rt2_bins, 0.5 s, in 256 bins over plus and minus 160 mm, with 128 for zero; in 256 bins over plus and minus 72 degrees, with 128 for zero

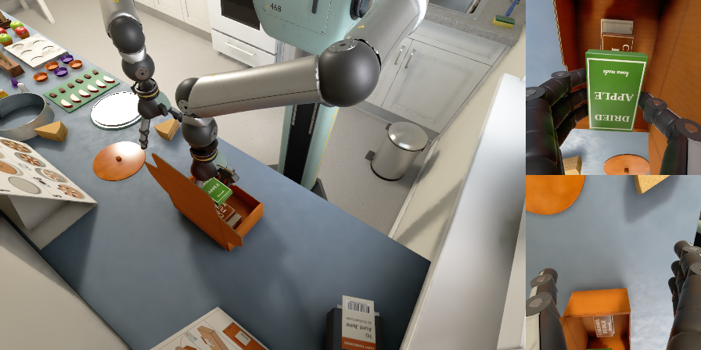R 479 -237 1011, -1 0 -100, -100 4 1, 126, tips 0 -76 145, 23 73 147, 0 74 146, -23 74 146. L 538 26 998, -1 0 -100, 100 -5 -1, 52, tips 0 35 145, 23 -35 146, 0 -34 146, -23 -34 146. Base. Camera 818 382 1672, -48 -32 -81, -59 81 3

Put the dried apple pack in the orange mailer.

0 128 128 128 128 128 128 0 128 128 128 128 128 128 128 128 128 128 128 128 127 130 94 128 128 128 179 128 128 128 128 128 128 128 128 128 128 128 128 128 128 128
